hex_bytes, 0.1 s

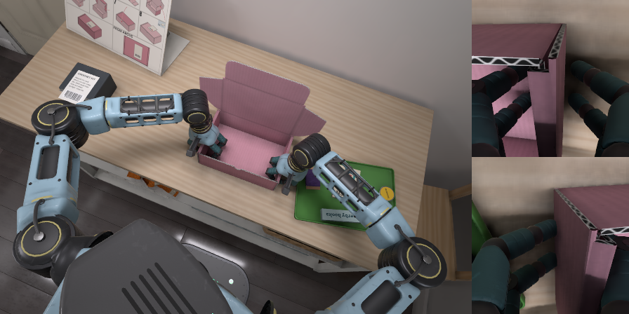R 188 842 286, -13 99 4, -92 -13 37, 2, tips 19 0 126, 19 19 129, -19 20 129, -19 1 126. L -37 842 376, 13 99 -6, -92 14 38, 35, tips 19 26 131, 19 -25 131, -19 -25 130, -19 27 131. Base. Camera 862, 5 92 38, 100 -6 0

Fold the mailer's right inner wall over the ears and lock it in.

800800800800800800FFF8008008008008008008008008008008008007FE7FB7B47AD7DF804AE8800800800800800800800800800800800800800800800
